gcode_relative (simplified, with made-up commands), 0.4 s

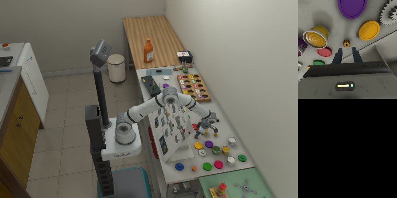R 609 -71 53, -26 18 -95, -58 -81 0, 32. Base. Camera -1 -1125 1462, 15 72 -67, 98 -20 1

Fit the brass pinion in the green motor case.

G91 G1 X0.6 Y-0.2 Z-24.9
